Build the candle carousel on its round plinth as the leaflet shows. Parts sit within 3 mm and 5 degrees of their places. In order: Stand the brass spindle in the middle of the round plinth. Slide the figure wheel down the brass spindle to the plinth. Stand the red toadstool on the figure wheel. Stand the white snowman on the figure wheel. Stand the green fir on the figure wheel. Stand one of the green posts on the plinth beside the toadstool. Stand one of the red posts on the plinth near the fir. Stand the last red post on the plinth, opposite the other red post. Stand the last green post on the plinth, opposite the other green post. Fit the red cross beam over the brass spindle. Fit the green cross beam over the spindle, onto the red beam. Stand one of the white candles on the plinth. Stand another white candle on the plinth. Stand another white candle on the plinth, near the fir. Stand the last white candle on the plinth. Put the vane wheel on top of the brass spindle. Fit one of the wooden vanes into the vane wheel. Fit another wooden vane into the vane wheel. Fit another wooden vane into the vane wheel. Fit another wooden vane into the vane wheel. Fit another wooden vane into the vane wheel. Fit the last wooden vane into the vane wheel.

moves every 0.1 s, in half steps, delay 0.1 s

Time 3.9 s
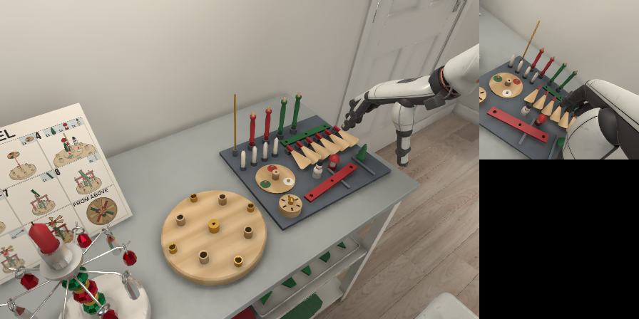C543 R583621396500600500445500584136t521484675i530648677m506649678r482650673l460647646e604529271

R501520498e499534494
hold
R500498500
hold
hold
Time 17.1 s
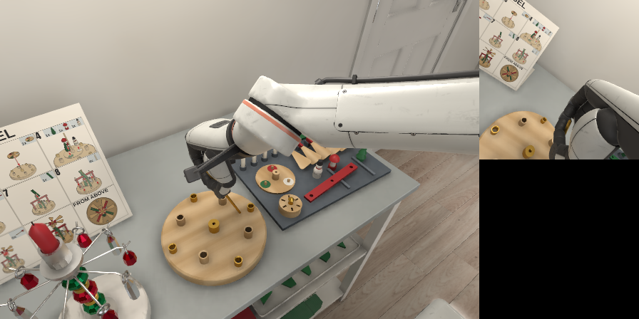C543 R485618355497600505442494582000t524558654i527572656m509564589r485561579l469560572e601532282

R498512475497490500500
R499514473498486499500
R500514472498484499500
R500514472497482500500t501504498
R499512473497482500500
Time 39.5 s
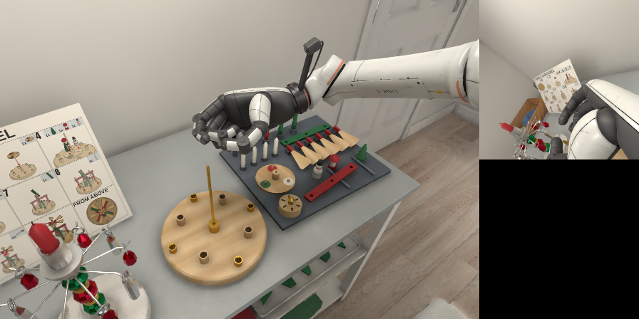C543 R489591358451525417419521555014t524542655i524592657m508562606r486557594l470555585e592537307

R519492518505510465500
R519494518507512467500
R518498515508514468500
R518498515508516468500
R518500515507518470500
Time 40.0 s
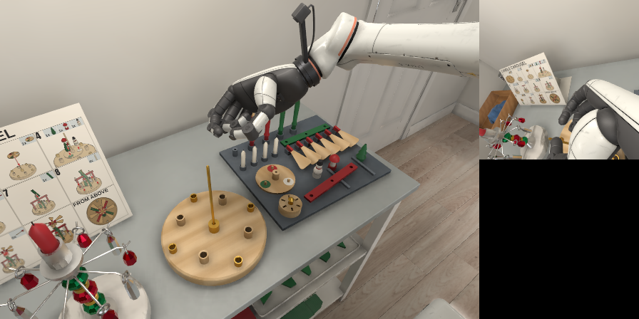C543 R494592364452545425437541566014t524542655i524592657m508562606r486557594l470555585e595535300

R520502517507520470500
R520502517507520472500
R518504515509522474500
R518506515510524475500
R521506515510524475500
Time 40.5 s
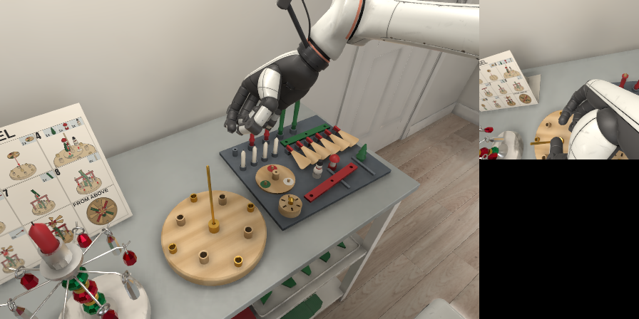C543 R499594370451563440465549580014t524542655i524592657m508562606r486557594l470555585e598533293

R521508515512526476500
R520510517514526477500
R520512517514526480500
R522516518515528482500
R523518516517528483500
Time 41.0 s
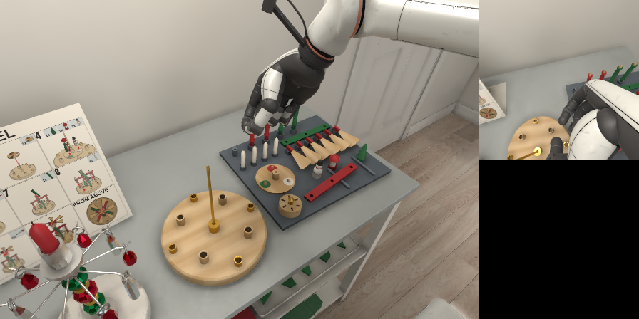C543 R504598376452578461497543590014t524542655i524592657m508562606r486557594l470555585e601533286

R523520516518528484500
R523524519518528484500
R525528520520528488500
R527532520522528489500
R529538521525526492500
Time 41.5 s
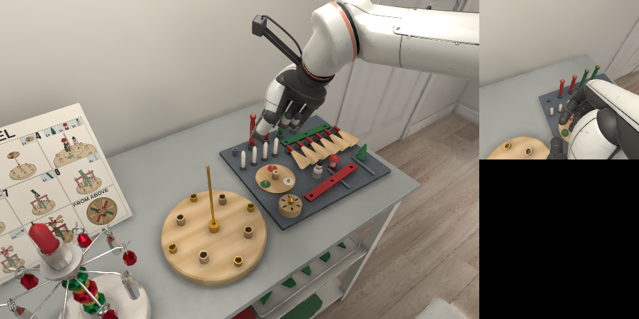C543 R511605384454588489526525593014t524542655i524592657m508562606r486557594l470555585e604532281

R532548527526526493500
R533558530527524496500
R536572532527522499500
R536584532523520501500
R534592531516516500500
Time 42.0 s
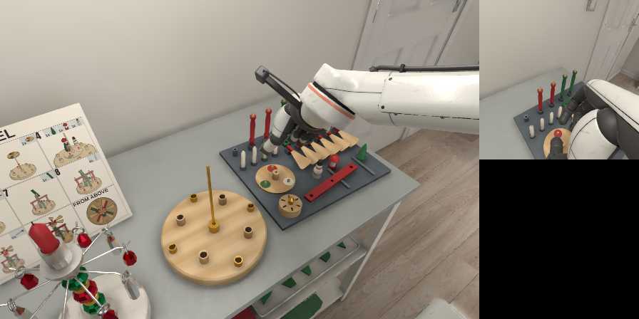C543 R520622394457588520546503589014t524542655i524592657m508562606r486557594l470555585e604532281

R529598527510510498500
R523600519501508496500
R515592513497506495500
R508568506495504493500
R507544501
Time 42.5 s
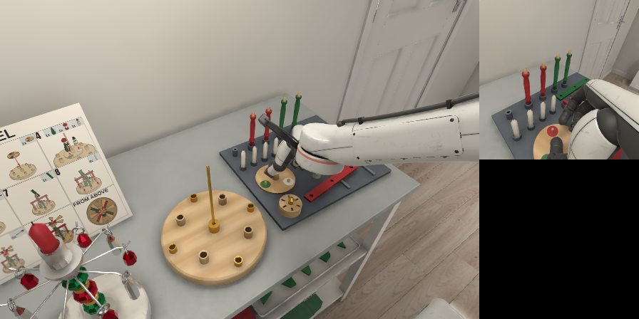C543 R524646400461589523551500586014t524542655i524592657m508562606r486557594l470555585e595533291

R504516498498500499500
R504502498498500499500
hold
hold
R503516500
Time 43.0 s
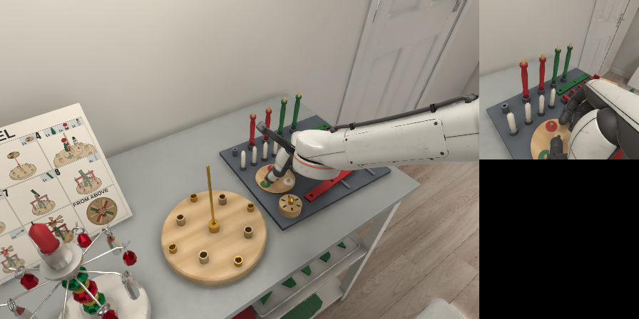C543 R525648400462590523552500586014t524542655i524592657m508562606r486557594l470555585e594534292

R504532501
R503534500
R500524500
R501514498
hold
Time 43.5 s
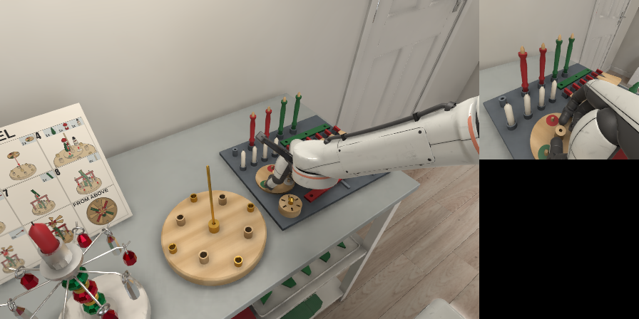C543 R525655400462590522552500586014t524542655i524592657m508562606r486557594l470555585e591535295

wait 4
R502498501
hold
R502498501
hold
hold
Rt500505500i500497500
Rt500507500i501495500
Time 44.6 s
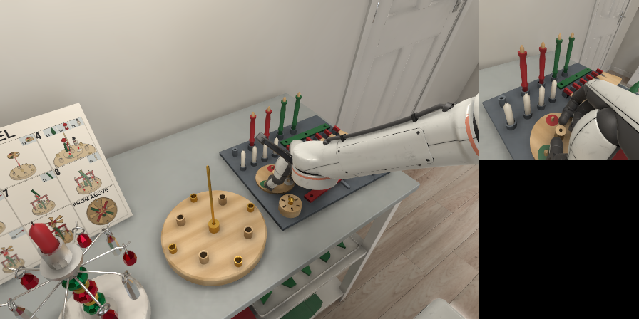C543 R525655400462590523552500586014t524542655i524592657m508562606r486557594l470555585e590535296

hold
Rt500503500i501495500
Ri500495500
Rt500501500i500495500
Rt500498499i500499499
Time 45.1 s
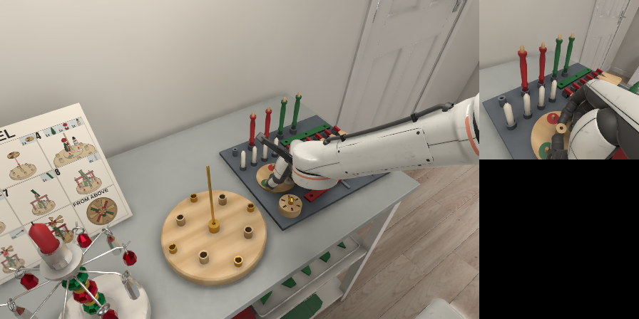C543 R525655400462590523552500586004t524548655i525586657m508562606r486557594l470555585e590535296

Rt500500498i500498498m500500498r500500498l500501499
Rt500503498i500496498m501499495r500500496l501500496
Ri500497498r500500496l501501496
Rt501504499i501496499m500500495r500500496l501501496
Rt501504499m500500495r500500496l501501496
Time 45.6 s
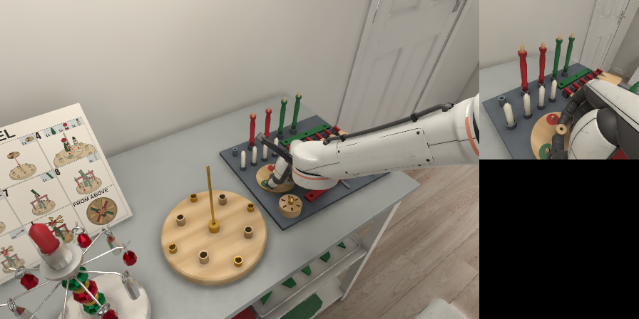C543 R525656400462590523552500586003t524548654i525584656m509561600r486557589l470556581e590535296

Rr500500496
R500496500t500504499m500500496r500501496l500501497
R500480500m500500496r500501496l500501497
R501458498
R500430497500498500500i500496498m500500496r499501496l500501497
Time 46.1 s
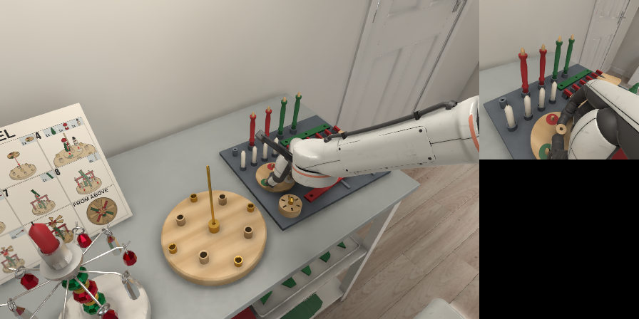C543 R525651400462590523552500586003t524548654i526584657m509561594r486558584l470558575e592534294

R495412493
R492404488500496500500t501504498m500501497l500501498
R487402484500492500500m500502498r500502498l500501498
R481402479498490499500
R476404472498488499500
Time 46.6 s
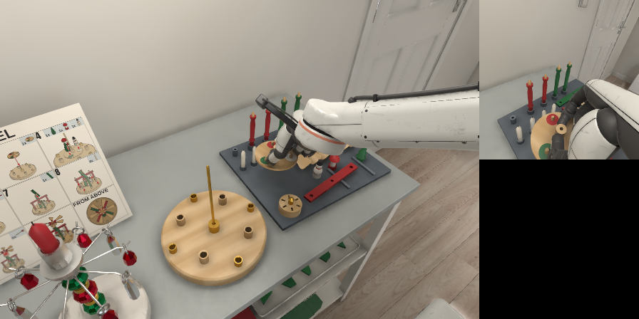C543 R522626396462590521547500588004t525549654i525584656m509563590r486559580l469559572e602532283

R473408467499486502500m500501499r499502499
R468412463499484502500
R462416458500482500500
R459422453500480500500
R455428447499478502500
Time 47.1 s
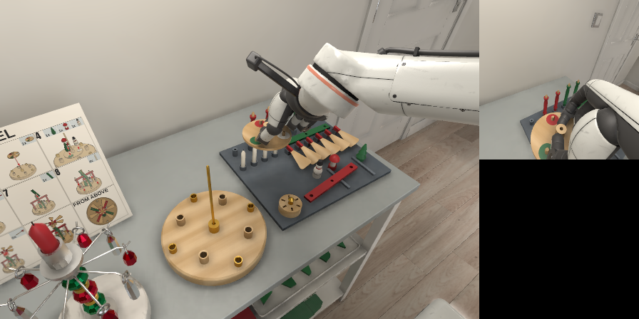C543 R512602385459590515534499594004t525549654i525584656m509564589r485561579l469559572e610533276

R451438443499476502500
R448452444499476502500
R451472446497476500500
R464496459499482502500
R479514475499490502500
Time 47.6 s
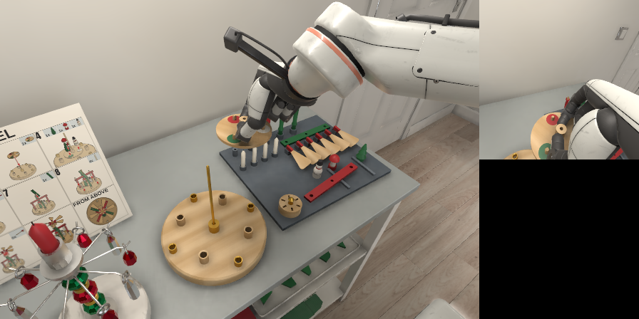C543 R499592371457590507515500599004t525549654i525584656m509564589r485561579l469559572e613533275

R493516489499494502500
hold
hold
R502498501
R498498499
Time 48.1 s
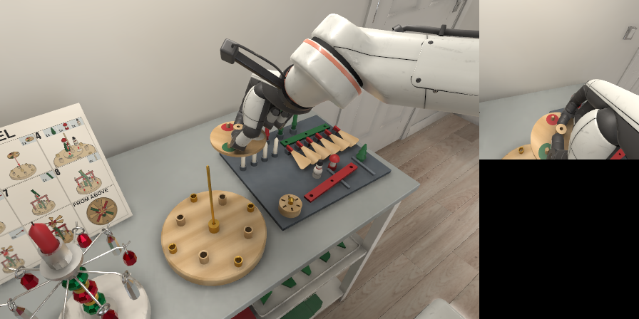C543 R498594369456590505512500599004t525549654i525584656m509564589r485561579l469559572e613533275

R489500485
R479500472501500498500
R468502463
R462502455503500500500
R460504454503500500500
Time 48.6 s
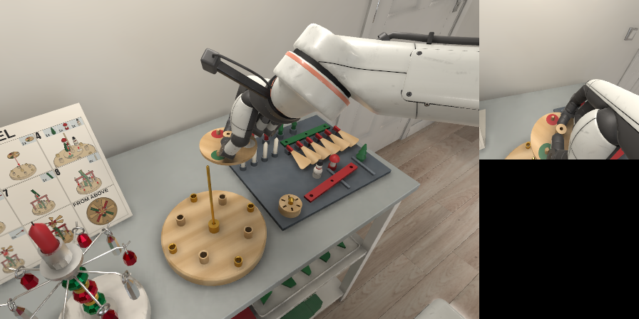C543 R491595361457590507512498599004t525549654i525584656m509564589r485561579l469559572e612533277

R463504456503500500500
R471506466
R481506476
R492504488
R500500497500500500500
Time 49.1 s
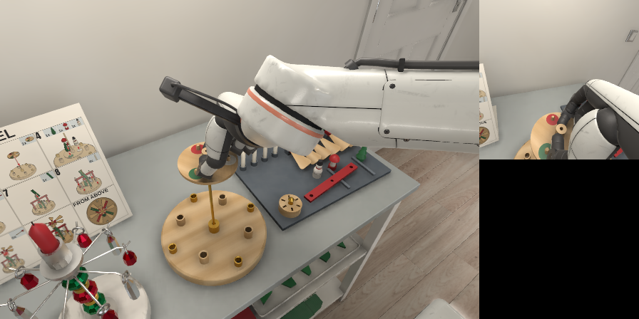C543 R484596353457590508513497599004t525549654i525584656m509564589r485561579l469559572e608532279

hold
hold
hold
R504502501
R504506501
R503508500
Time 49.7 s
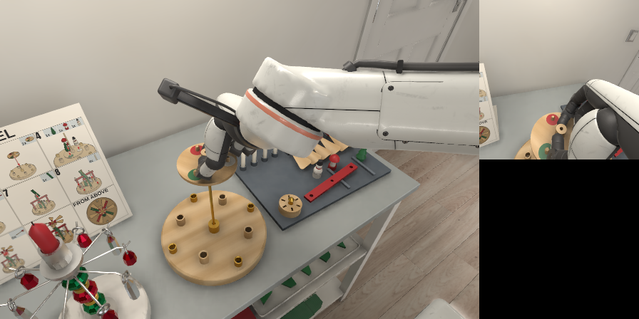C543 R484597353458590508513497599004t525549654i525584656m509564589r485561579l469559572e609532279

R502506501
R502504501
R503504500
R503506500
R503508500
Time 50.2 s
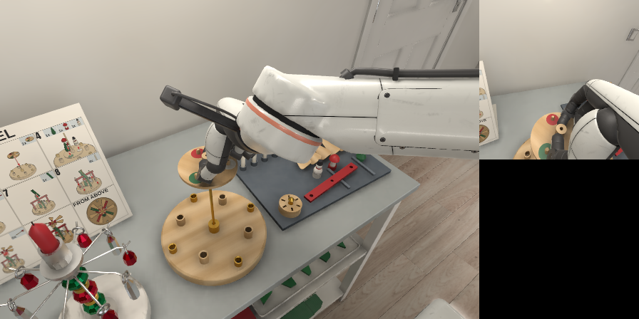C543 R484599353458590508513497599004t525549654i525584656m509564589r485561579l469559572e608532279

R503510500
R503508500t500504500i501495498
hold
R502500501
hold
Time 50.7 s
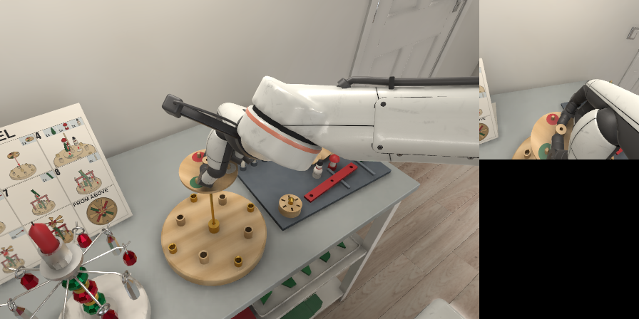C543 R484601353458590508513497599004t524548655i525584656m509564589r485561579l469559572e608532279

hold
R503518500
R502542501
R500562503
R502572504
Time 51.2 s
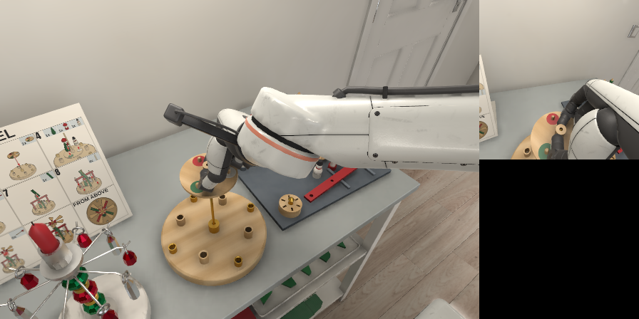C543 R484607353458590508513497599004t524548655i526584656m509564589r485561579l469559572e606532280

R505578504
R503576503
R503576503
R503572503
R503560503
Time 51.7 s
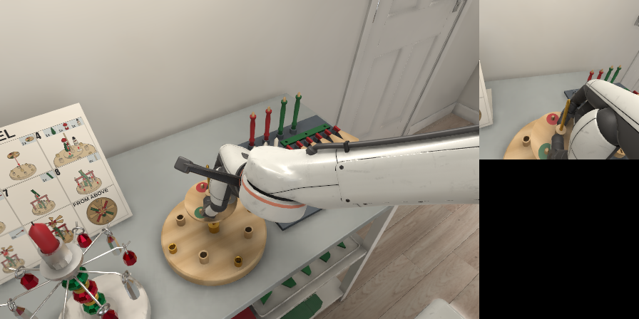C543 R484629354458590508513497599004t524548655i526584657m509564589r485561579l469559572e599532283

R502542501
R503522500
hold
hold
hold
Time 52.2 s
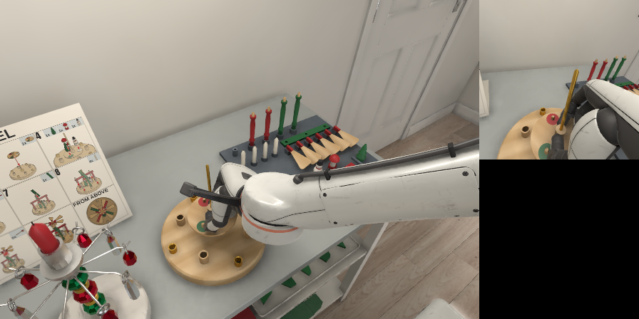C543 R484637355458590508513497599004t524548655i526584657m509564589r485561579l469559572e596533284

R502512501499500502500
R502528501496500502500
R503534503494500501500
R504530501
R504522501497498500500
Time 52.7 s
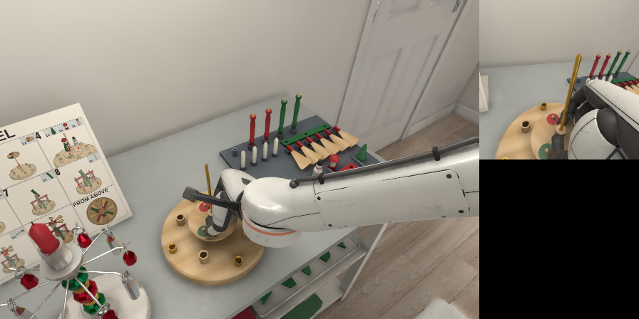C543 R484644355457590506512500599004t524548655i526584657m509564589r485561579l469559572e593533285

R503514500
hold
hold
hold
hold
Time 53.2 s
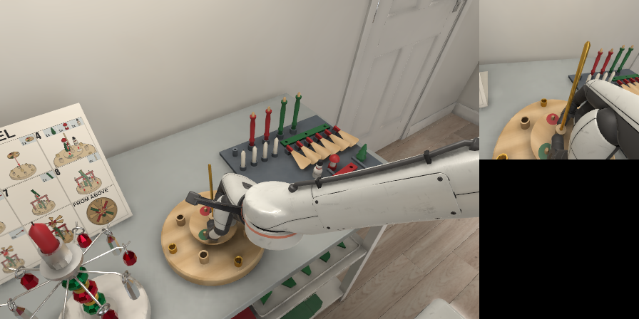C543 R484646355457590504512501599004t524548655i526584656m509564589r485561579l469559572e593533285

Rt500504498i500497499
Rt500501499i500499499
Rt500499500i500501500
Ri500501500
Rt500498500i500502500
Rt500497500i500502500
Rt500494501i499506500m500499502r500499501l500499501
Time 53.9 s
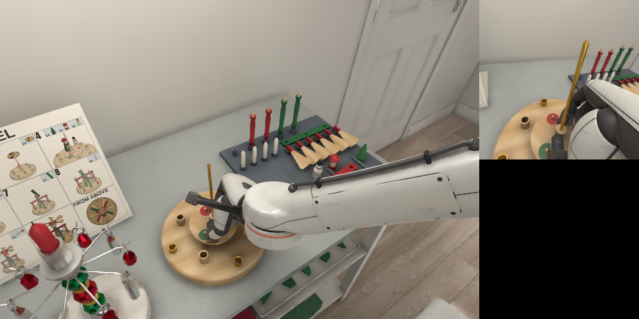C543 R484646355457590504512501599007t524546655i525586657m509564589r485561579l469559572e593533285

Rt500495500m500499508r500498506l501498505
Rt500497500m500497511r500498505l500498504
Rm500498511r500498509l501498508
Rm500500508r500500506l501499505
Rm500501505r500500505l501500505
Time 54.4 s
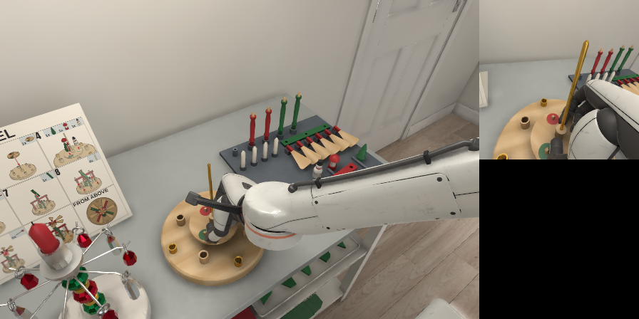C543 R484646355457590504512501599013t524541655i524591657m509561601r486558587l469556579e593533285

Rr500500503l501500502
Rm500500502r500500503l500500502
Rl500500502
Rr500499502l501500502
hold
R502496501r500499501l501499501
R502480501
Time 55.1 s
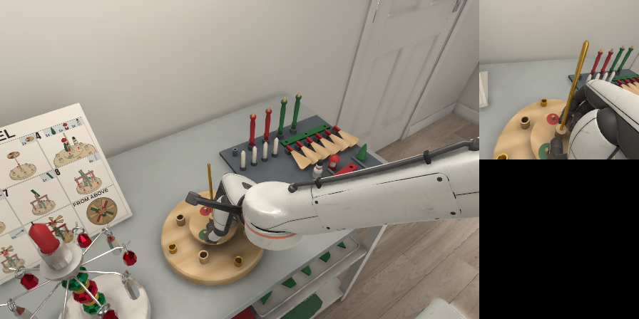C543 R484646355457590505512501599014t524541655i524592657m509562605r486557593l470556584e593533285

R501460498
R501450498
R503456500
R502474501
hold
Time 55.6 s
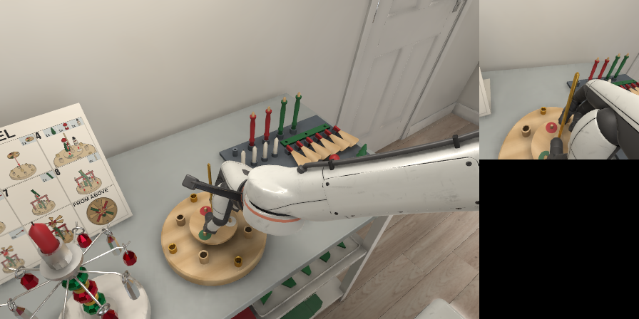C543 R484636355457590505512501599014t524541655i524592657m509562605r486557594l470555584e598533283

R503498500
R503498500
hold
Rt501497504i500502504m499500505
Rt500484516i497521518m498506529
Rt500463522i503541522m498535560
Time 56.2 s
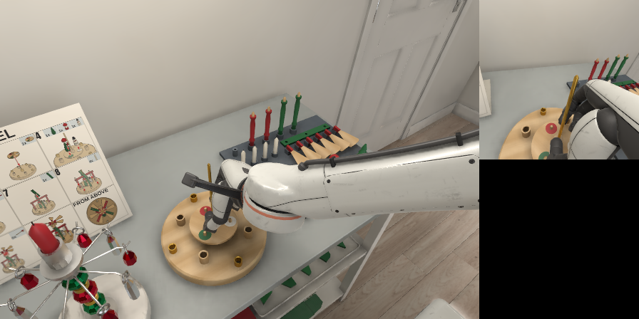C543 R484636355457590505512501599016t524540657i524593660m509561608r486557594l470555585e598533283

Rt500451515i509550513m498569564
Rt499460504i509529503m500580541
Rt497478498i507512499m502547513
Ri503505499m502525501
Rm502509500
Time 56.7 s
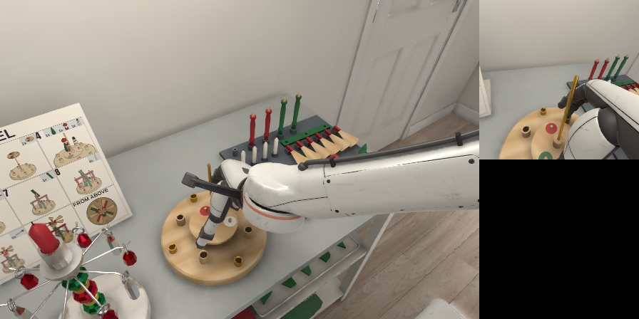C543 R484636355457590505512501599136t522486675i533645678m508641678r486557594l470555585e598533283

hold
hold
R503474500t500506502i500499501m500499500
R502448501t500512502i500493501m500493500
R502420501t500515501i500488501m500488500
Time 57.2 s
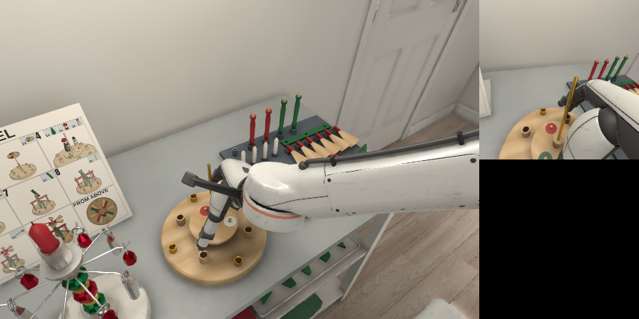C543 R484632355457590505512500599136t521487676i534647677m509648678r486557594l470555585e600532282

R500404500t500511500i500487500m500488500
R501392498t500508499i500489500m500488500
R503396500t500510500i500489500m500488500
R503408503t500512500i500488500m500488500
R509424508500496500500t500513500i500489500m500488500
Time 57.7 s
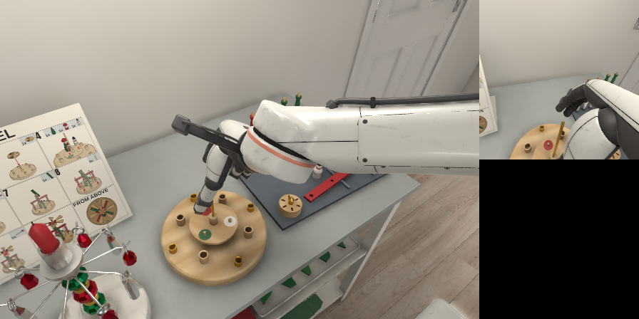C543 R484606355457590505512500599100t521506677i534628678m509629678r486557594l470555585e608532279

R533444523500488497500t500510500i500489500m500488500
R558460540500480497500t500509500i500488500m500488500
R574476551500474497500t500509500i500488500m500488500
R580490557501472496500t500509500i500488500m500488500
R580500557501472496500t500509500i500488500m500488500
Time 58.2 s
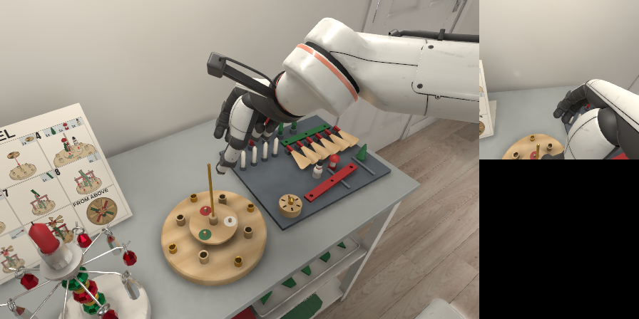C543 R495594362459591498498501600069t521521677i534610678m509612678r486557594l470555584e614533274

R576504553501474496500t500509500i500494500m500495500
R576508550502476494500t500509500i500495500m500495500
R571512549504476495500t500502499i500497499m500497499
R573516550504474495500t501511498i499491499m500491498r500500497l500501497
R573520550502474494500t500501500i500499500m500499500r500500501l501500500
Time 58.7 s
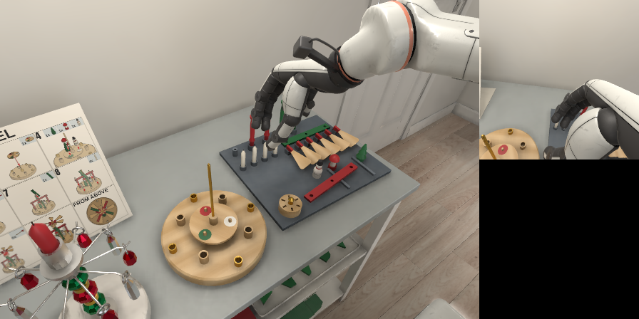C543 R518597378465593489470500595044t521533676i533598678m509599678r486557593l470555584e612533269

R576522553502474494500t500509499i500497500m500497500r500500498l501500499
R579528555504472495500t499497501i501503500m500502501r500500502l500499502
R582532555504470495500i500503500m500502500l500500501
R582538555504472495500
R577540554504472495500
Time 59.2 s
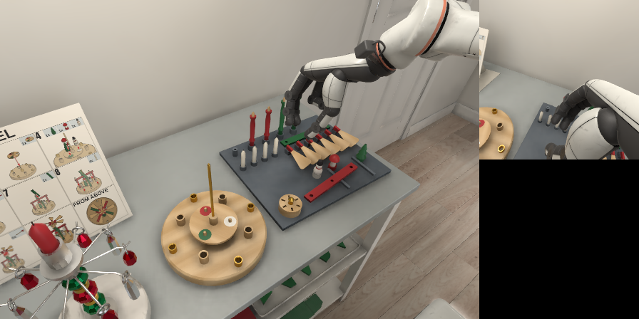C543 R540604392473595483446500584040t521536676i534597678m509598678r486557594l470555585e604532280

R577546551502472494500
R576552550504474495500
R570560548504474495500
R567568545503476497500
R556576536503480497500
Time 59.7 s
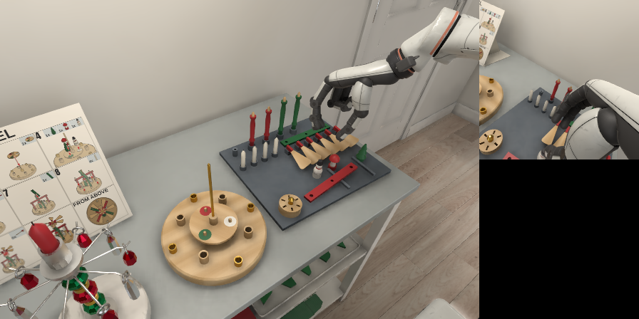C543 R561619406481596480426500568042t521535677i533598678m509599677r486557594l470556585e604535302

R545582527503484497500
R527570517
R512554507501496498500
R503526500
R501508498
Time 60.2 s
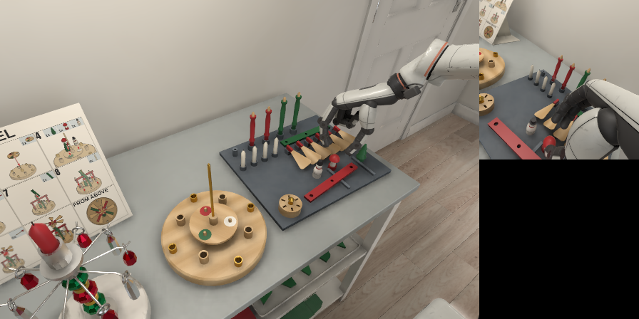C543 R569637412484596478419500559042t521535677i533598678m509599677r486557594l470556585e606539314

hold
hold
R500498497
hold
R500498497
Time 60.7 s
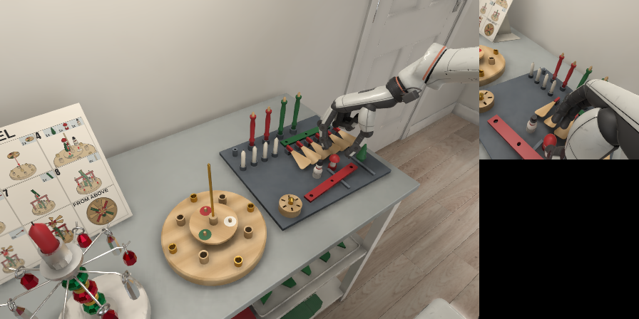C543 R569638412484597479420500560042t521535677i533598678m509599677r486557594l470556585e606539314

R498498496
hold
hold
hold
R500518497
R500536497
